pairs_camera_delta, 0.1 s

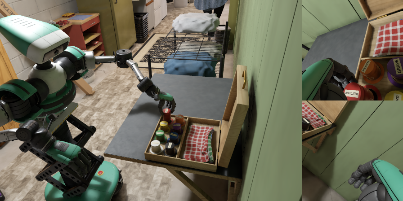R -255 242 832, 21 83 52, 96 -8 -28, 35, tips 15 22 124, 21 71 125, 4 72 125, -13 72 122, -27 73 109. L 89 62 1254, 9 83 55, -93 27 -26, 37, tips 15 -17 124, 21 -68 126, 4 -69 125, -13 -62 122, -28 -64 109. Base. Camera 837, -8 -83 -55

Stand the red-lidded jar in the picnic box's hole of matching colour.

R: position x=+0 y=+0 z=+0 thumb thumb_x=+0 thumb_y=+0 thumb_z=+0 index index_x=+0 index_y=+0 index_z=+0 ring ring_x=+0 ring_y=-1 ring_z=+0 little little_x=+0 little_y=+0 little_z=+0 | L: position x=+1 y=+3 z=+2 rotation rx=-0.1 ry=+0.1 rz=-0.1 grip=-15 thumb thumb_x=+1 thumb_y=-16 thumb_z=-3 index index_x=-1 index_y=+9 index_z=-2 middle middle_x=+0 middle_y=+6 middle_z=-2 ring ring_x=+0 ring_y=+0 ring_z=+0 little little_x=+0 little_y=+0 little_z=+0 | base forward=+0 left=+0 turn_left=+0.0
